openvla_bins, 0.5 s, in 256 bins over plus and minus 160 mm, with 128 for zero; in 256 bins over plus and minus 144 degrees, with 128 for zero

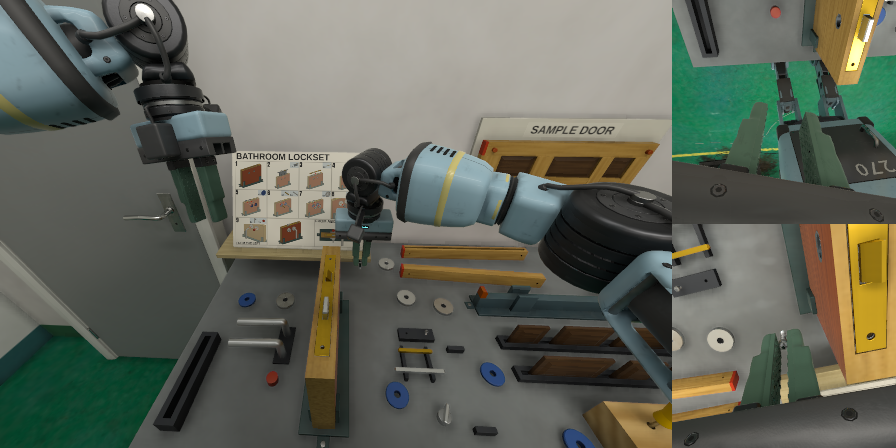R 55 79 542, 0 82 57, -100 -3 4, 8. L -180 -16 335, 12 94 32, 95 -1 -32, 28. Base. Head 2 35. Camera 1429, 0 -82 -57

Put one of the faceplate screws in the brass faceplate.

79 104 128 128 128 128 1 128 128 128 128 128 128 66 128 128 128 128 128
